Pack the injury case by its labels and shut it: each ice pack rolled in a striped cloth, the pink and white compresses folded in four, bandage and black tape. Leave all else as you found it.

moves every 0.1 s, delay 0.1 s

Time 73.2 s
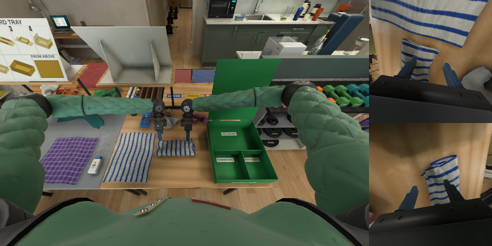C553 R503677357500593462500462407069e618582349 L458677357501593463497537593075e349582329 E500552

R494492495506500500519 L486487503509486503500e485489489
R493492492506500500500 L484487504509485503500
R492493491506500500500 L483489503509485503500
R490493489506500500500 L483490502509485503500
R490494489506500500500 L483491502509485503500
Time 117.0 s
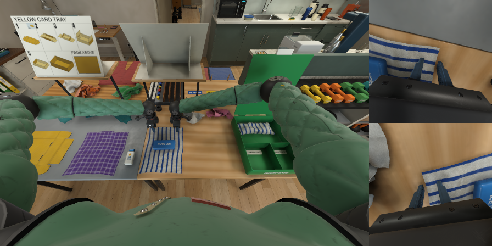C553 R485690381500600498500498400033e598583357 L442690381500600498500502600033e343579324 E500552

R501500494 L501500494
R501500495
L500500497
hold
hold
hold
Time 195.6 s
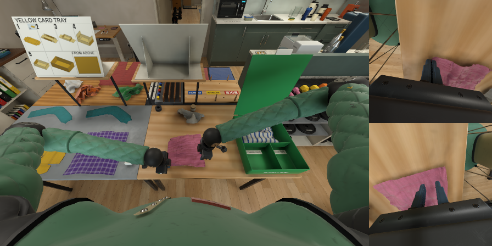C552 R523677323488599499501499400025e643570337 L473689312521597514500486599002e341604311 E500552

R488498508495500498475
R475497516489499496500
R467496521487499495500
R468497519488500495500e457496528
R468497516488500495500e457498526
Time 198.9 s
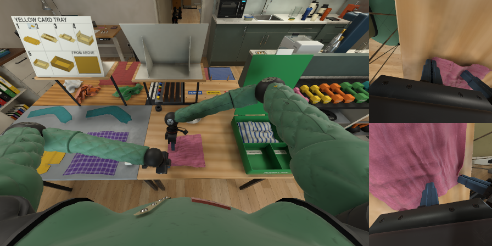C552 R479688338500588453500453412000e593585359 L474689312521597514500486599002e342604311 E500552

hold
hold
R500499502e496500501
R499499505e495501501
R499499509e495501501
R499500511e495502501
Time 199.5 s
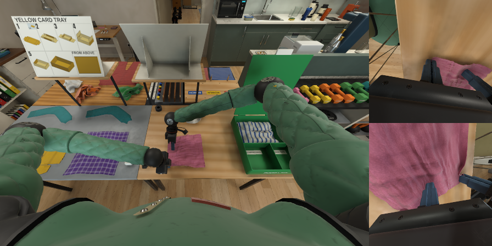C552 R479689339500588453500453412000e592585359 L474689312521597514500486599002e342604311 E500552

R499500513
R499499513
R500499514
R500500514
R500500513
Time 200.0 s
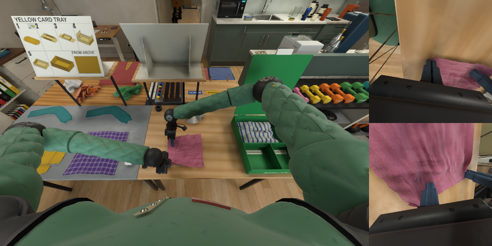C552 R478689346500588453500453412000e590584360 L474689312521597514500486599002e342604311 E500552

R500499513
R500499513
R500500513e493501501
R500500513e492499502
R500499514
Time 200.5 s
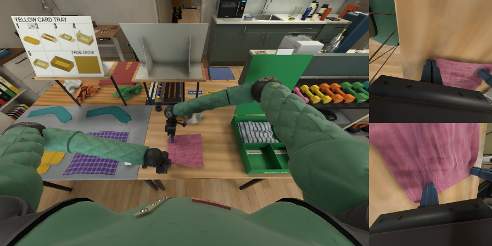C552 R477689353500588453500453412000e589585360 L474689312521597514500486599002e342604311 E500552

R500499514
R500500514
R500499513
R501499513
R501500511
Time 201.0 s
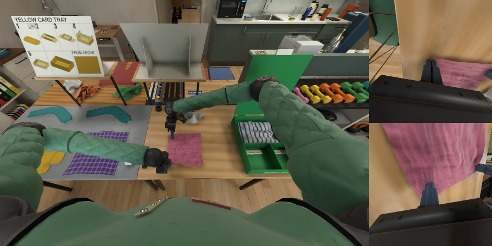C552 R477689361500588453500453412000e587584360 L474689312521597514500486599002e342604311 E500552

R501500510
R501500508
R501500506
hold
hold
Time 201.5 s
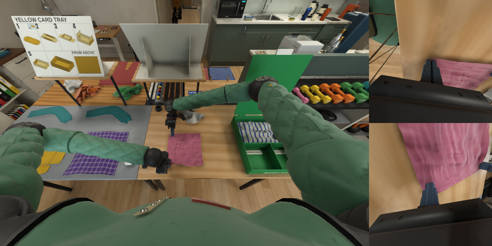C552 R477689366500588453500453412000e586585361 L474689312521597514500485599002e342604311 E500552

hold
R504491500503501500534
R509482499507501500500e510483502
R519476495510500500500e519473502
R527478489512499500500
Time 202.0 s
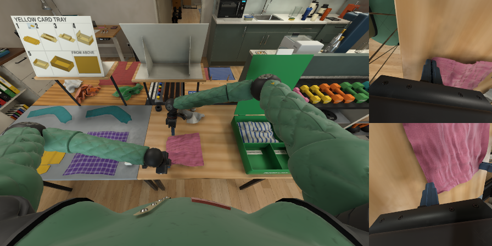C552 R478686366500590457499457410000e589581361 L474689312521597514500486599002e342604310 E500552

R532483483511500500500
R533490476509500500500
R533494471507500500500
R531495469507500500500e528490491
R530497467506500500500e526490491
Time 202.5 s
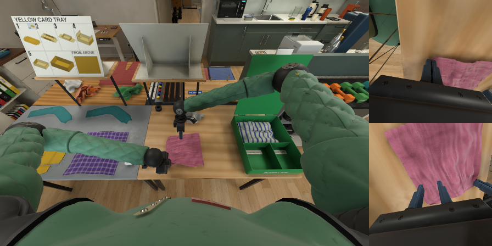C552 R495678355500597475500475403034e609568357 L474689312521597514500486599002e341604311 E500552

R529497467506500500500
R529498468507500499500
R529499466507500499500
R528501465508500500500
R526503465508500500500
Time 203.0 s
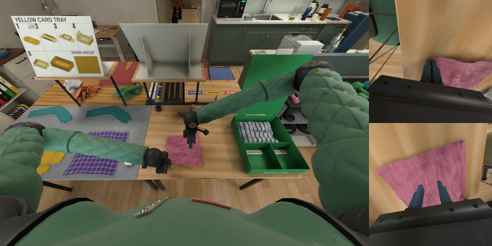C552 R510677338500599488500488401034e623565351 L474689312521597514500486599002e341604311 E500552

R524504465508500500500
R523506465508500500500e516508489
R521507468508500500500e514511489
R517507471507500499500
R513506477505500499500 L501500499
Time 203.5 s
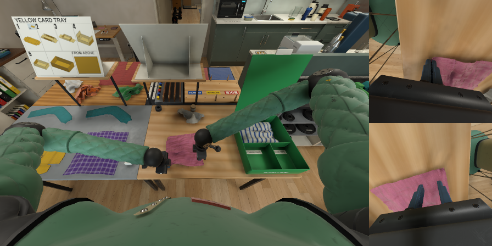C552 R521680323499600502500502400034e630569346 L473689312521597514500486599002e341604311 E500552

R508503485503500500500
R504502492
R502501496
hold
hold
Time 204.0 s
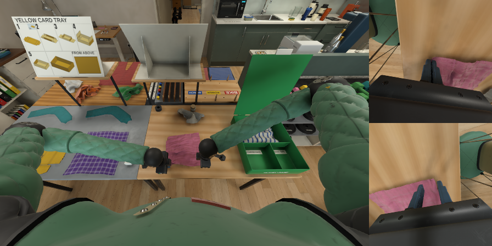C552 R525683316500600507500507400034e633574343 L474689312521597514500486599002e341604311 E500552

R499500499
R497503498
R496506497499500500500
R496507497498500500500
R497508497498500500500
R499509497e501512496
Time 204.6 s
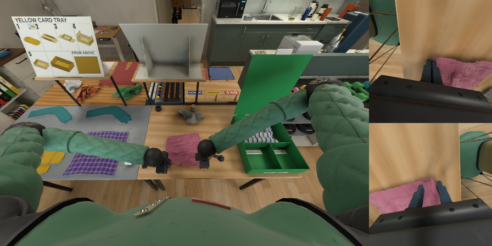C552 R523685315500600505500505400034e631576344 L474689312521597514500486599002e341604311 E500552

R500509498499500500500e506516492
R501508499e507516491
R501505499e504510494
R501503499
R500501499
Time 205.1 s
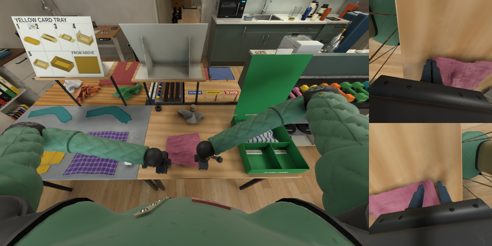C552 R523690315500600503500503400034e633583341 L474689312521597514500486599002e341604311 E500552

hold
hold
R500500502500500500488
R500500504
R500500504
hold
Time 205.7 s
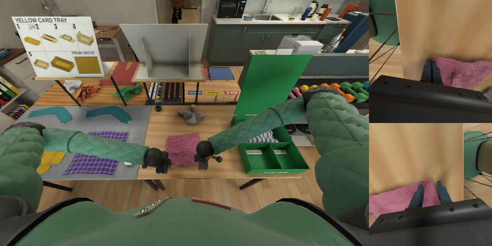C552 R523690316500600503500503400030e633583341 L474689312521597514500486599002e341604311 E500552

hold
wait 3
R501500502500500500490
R501500504
hold
R501501501500500500497
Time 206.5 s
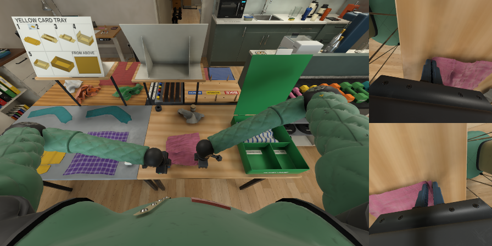C552 R523690317500600503500503400012e633583341 L474689312521597514500486599002e341604311 E500552

hold
R501501499500500500503
hold
hold
R501501500500500501495
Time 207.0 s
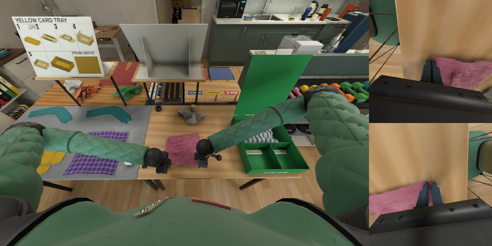C552 R523690318500600503500503400011e633583341 L474689312521597514500486599002e341604311 E500552

R501501501500500501495
R501501501500500500495
R500501501
hold
hold
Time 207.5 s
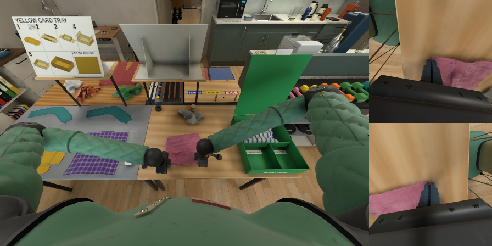C552 R523690318500600503500503400003e633582341 L474689312521597514500486599002e341604311 E500552

hold
R501496499500500501500 L500496500498500501500
R501490500499500502500 L499491500497500502500
R501483502497500504500 L498485502496500502500
R500479503496500504500 L498481503494500502500
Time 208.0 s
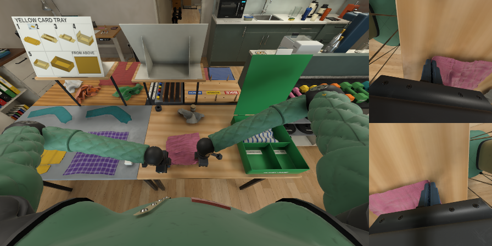C552 R523687319498600502500502400003e636580340 L473687312520597511500489599002e341602313 E500552

R500478504495500503500e507479500 L499479505493500502500
R500479505494500501500 L499479506493500501500
R499480508494500500500 L499480508493500501500
R498481509494499500500 L499480509493500500500
R499483510494500500500 L499481510493500500500
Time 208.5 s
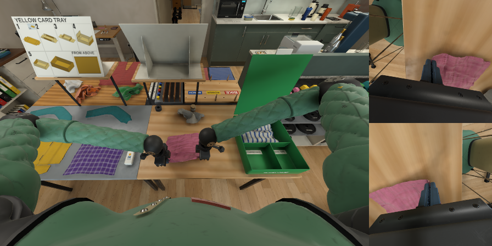C552 R522678322495600493499493400003e638571340 L472677316518598500500500600002e341595316 E500552

R500483511493500500500 L499482512493500500500
R500484513493500500500 L499483513493500500500
R500485514494500500500 L499485514494500500500
R499487515494500500500 L499487516493500500500e503486509
R499489516494500501500e497491503 L500488518493500500500
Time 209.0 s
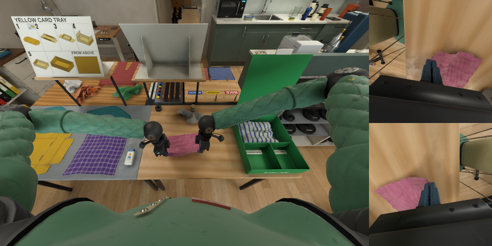C552 R522669329495598480500480402003e639563341 L471668323518597487500514599002e340585320 E500552

R500492517494500501500 L500491518493500501500
R500492517494500500500 L499493518493500501500
R500494518494500500500 L499494518493500500500
R499495518494500500500 L500494519494500500500
R499496518494500500500 L500496519494500500500
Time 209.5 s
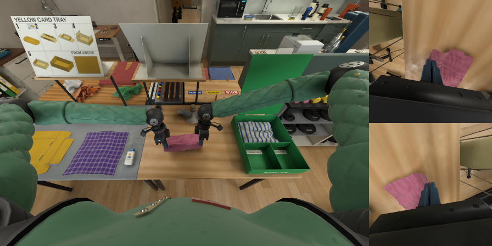C552 R521665338494595470500470405003e638560341 L471664332517595475500525597002e341582322 E500552

R500498518494500500500 L499498519494500500500
R500501518494500500500e491504506 L499501519493500500500
R500502518494500500500e489505507 L500502519493500500500
R500503518495500500500e488507507 L500504519494500500500
R499505518495500500500e488510507 L499505518494500500500
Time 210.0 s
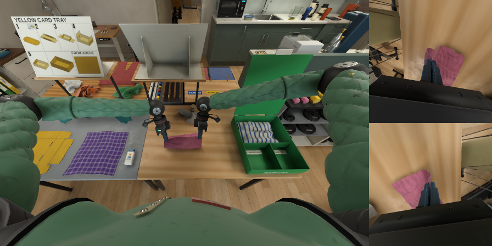C552 R521665348495591459500459409003e635562343 L470665343518591464500537593002e345582325 E500552

R499506517494500500500e486510508 L499506517493500500500
R500508516494500500500e487512507 L499508516493500500500
R500508514495500500500 L499508515494500500500
R500508511496500500500 L500508512496500501500
R500506508497500500500 L500506508497500501500
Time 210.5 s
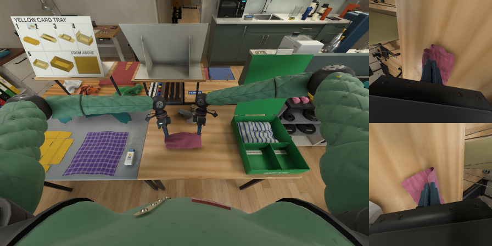C553 R521670357495586450500450414003e630566346 L470669352518586453500548588002e350585329 E500552

R500504504498500500500 L500505504498500500500
R500502501499500500500 L500502501
hold
L501498499500500500500
hold
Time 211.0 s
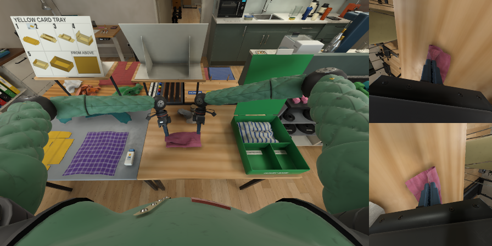C553 R520672359495584447500447415003e628568346 L469671355518585450500551586002e351586329 E500552

R501498499
R501496494502500500500 L500497493502500500500
R501494487505500500500 L500494486504500500500e496494499
R501492478508500500500 L500491477507500500500e492494495
R501492474510500500500 L500491472509500500500e489495492
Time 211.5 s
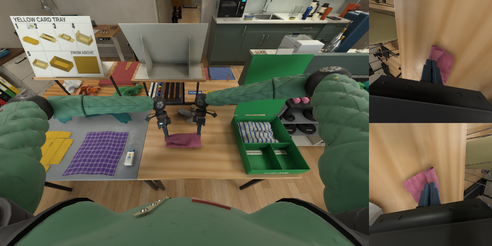C553 R521671356495587451500451413003e630567345 L470670351518587453500548588002e350585328 E500552

R501493472512500500500 L500493470510500500500
R502496471512500500500 L500496470511500500500
R502500471511500500500e507495496 L500500471511500500500
R502504471511500500500e503497498 L502503470511500500500
R502506471512500500500 L503506470512500500500
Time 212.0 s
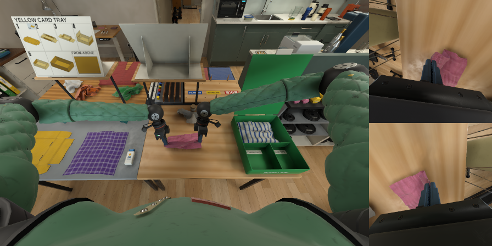C552 R521669342495595470500470405003e636562343 L469668337518594471500530595002e343583323 E500552

R503509471512500500500 L503509471512500500500
R503510472511500500500 L503511472511500500500
R502512472512500500500 L503513472512500500500
R502514474511500500500 L502515474510500500500
R501516474509500500500 L501517475509500500500
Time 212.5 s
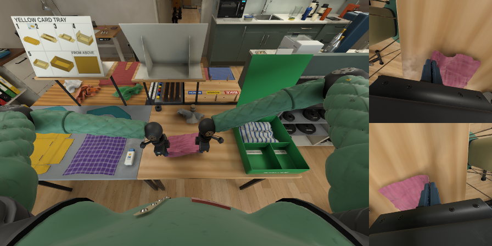C552 R522675328494599492500492400003e638565341 L471674322518598492500509600002e340588318 E500552

R501516479507500500500 L501517479508500500500e502514495
R501515483506500500500 L501516482506500500500e503513496
R501512488504500500500 L500513487504500500500
R501508492503500500500 L500509491503500500500
R501504495 L500504495
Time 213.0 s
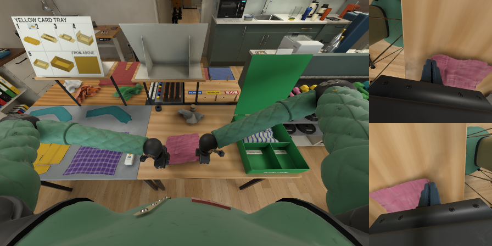C552 R522683319494600502500502400003e638575340 L471683313518598502500498600002e340596315 E500552

hold
hold
hold
R501496502498500500500 L501496502498500501500
R500493506495500499500e498487505 L500493505495500501500
R500490510492500500500e497481506 L500490510492500500500
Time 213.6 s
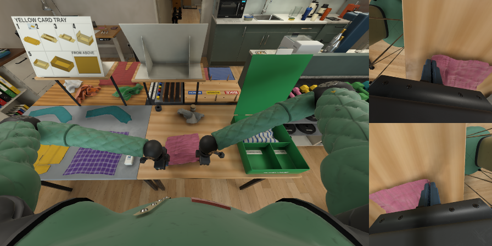C552 R523683319494600502500502400003e638576339 L471683313518598502500498600002e340597314 E500552

R499490513490500500500 L499490514490500500500
R500491515489500500500 L499491516489500500500
R499493516489500500500 L500493516489500500500
R499495517489500500500 L500495516489500500500
R499497517490500500500 L499497517490500500500
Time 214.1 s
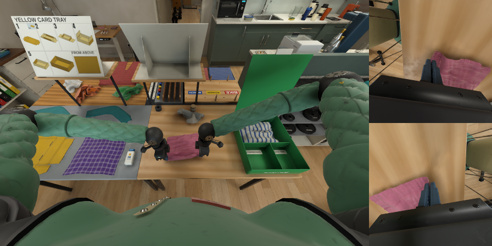C552 R522679326495599485500485401003e637568342 L471679320518597485500515599002e341591318 E500552

R499499517490500501500 L499499518490500500500
R499500517490500501500 L500501517490500500500
R499502517490500500500 L500502517491500500500e511497512
R499503516491500500500 L500503517491500500500e511499511
R499503516491500500500 L500502517491500500500
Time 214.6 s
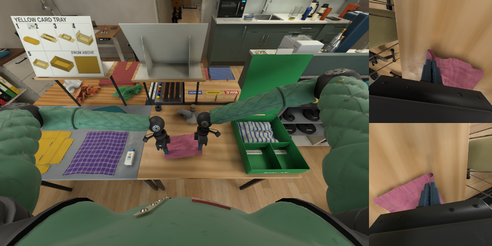C552 R522679336495594466500466406003e635567343 L470679330518593467500533594002e344588322 E500552

R499503516492500500500 L500502516491500501500
R499502517493500500500e489507506 L499502518492500501500
R500501517493500500500e488505507 L499502518494500500500
R499501516494500500500 L500501516494500500500
R499501513495500500500 L500500513495500500500
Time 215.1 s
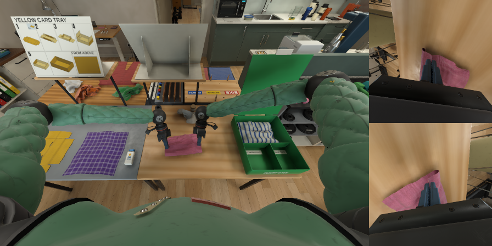C552 R521681345495588453500453412003e630570345 L470681339518587454500547588002e348589326 E500552

R500500510497500500500 L500500510496500500500
R500499506498500500500 L500500507
R500499502 L500499503499500500500
hold
R501499499500500500500
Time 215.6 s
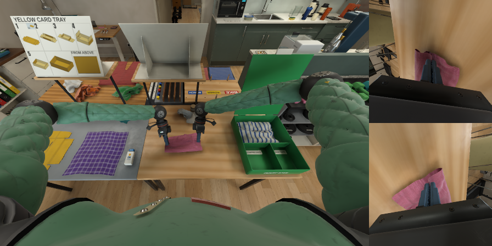C553 R520682350495585447500447415003e628571346 L469682344518584448500553585002e351590327 E500552

hold
hold
hold
R500499502499500500500 L501498503499500500500
R500499507498500500500 L500497506
R499499511498500500500 L500497510498500500500
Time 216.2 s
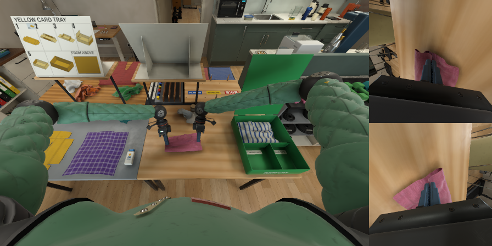C552 R520682351495584447500446416003e628572346 L470682346518583447500554584002e351591328 E500552

R499499514498500500500 L500498513497500501500e511501509
R499498515497500500500 L500498514497500501500e512500510
R499498516497500500500 L500498515498500500500e511501509
R499500515498500500500 L500499514497500500500e511503508
R499500514497500500500 L500500513497500500500
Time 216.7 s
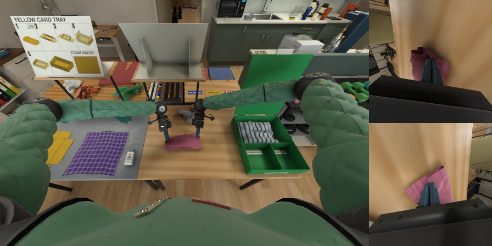C553 R520682359495582442500442418003e624573348 L469681353518581444500557582002e354590330 E500552

R499500513497500500500 L500500512497500500500
R499501511498500500500 L500501510498500500500
R500501508499500500500 L500501508498500500500
R500501505499500500500e490505504 L500500505
Re491503504
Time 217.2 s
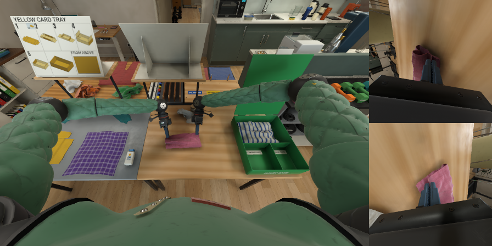C553 R519683365495579439500439421003e621576349 L469682359518578440500561579002e358591332 E500552

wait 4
L501499499
hold
hold
L501498499
hold
R501497499 L501497499
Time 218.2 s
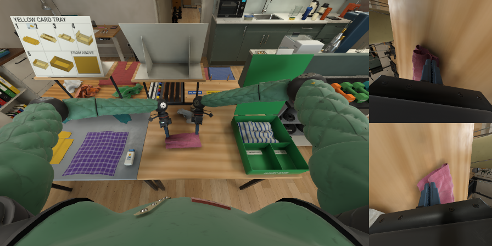C553 R519683365495579439500439421003e620575350 L469682359518578440500561579002e358591333 E500552

R501492497 L501493498
R501485494502500500500 L500486497502500500500
R502478492503500500500 L500479495503500500500
R503472489504500500500e509484498 L500474494504500500500e495487501
R503470488504500500500e509482498 L500472493504500500500
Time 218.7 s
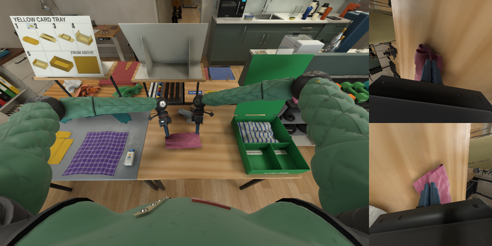C553 R519678363495580441500441420003e623572348 L469677358518579442500559580002e356589332 E500552

R502469487504500500500e508483498 L501470492504500500500
R502471487503500500500e508487497 L501472491503500500500
R502471487503500500500e510485496 L500472491503500501500
R502472486503500500500e507485497 L500472490503500501500
R502471485503500500500 L500471488503500500500
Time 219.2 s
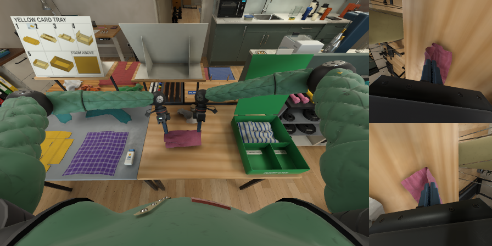C553 R520663358495584446500446416003e630561346 L469663355518583447500554584002e350581331 E500552

R502472484503500500500 L500472487503500500500
R502471483503500500500 L500472486503500500500
R501472483503500500500 L501472486503500500500
R501473484503500500500e505484497 L501472486503500500500
R502473484503500500500 L500472486503500500500
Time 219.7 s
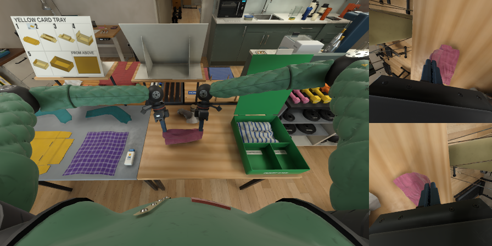C552 R521648350495588452500452412003e636553343 L469648348517586453500548588002e345574328 E500552

R501472484 L500472486e496487499
R501473482502500500500 L500473485502500500500e496487499
R501473483502500500500 L501473485502500500500
R501474484502500500500 L501474485502501500500
R501478486 L501478487
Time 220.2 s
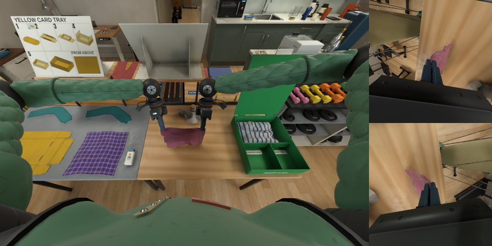C552 R521634341495590456500456410003e641544339 L469634341518588457500544590002e341567326 E500552

R501484489501500500500 L500484490501500500500
R501489492 L500489492
R500493495 L500493496
hold
hold
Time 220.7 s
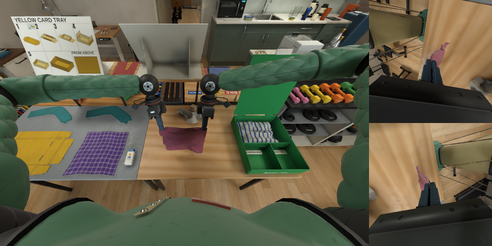C552 R522627337495591458500458409003e643540338 L469627337517589458500542591002e339564325 E500552

hold
R501499499
Re498498502
hold
hold
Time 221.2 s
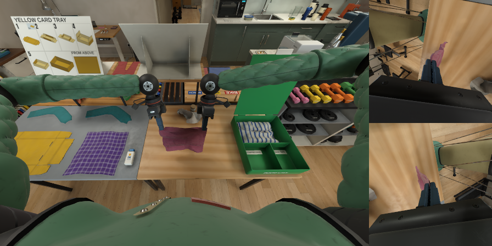C552 R522627337495590458500458409003e643539338 L469627337517589458500543590002e339564325 E500552

hold
hold
hold
hold
hold
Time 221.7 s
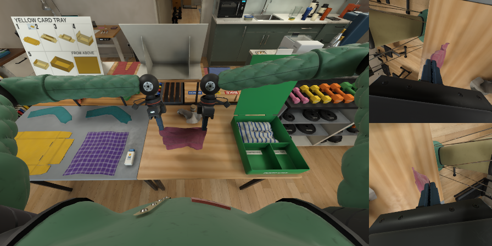C552 R522627337495590458500458409003e643539338 L469627337517589458500543590002e340564325 E500552

hold
hold
hold
hold
hold
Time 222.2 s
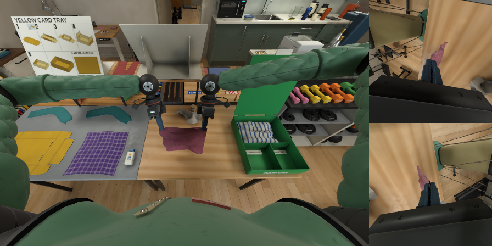C552 R522627337495590458500458409003e643539338 L469627337517589458500543590002e340564325 E500552

hold
hold
hold
hold
hold
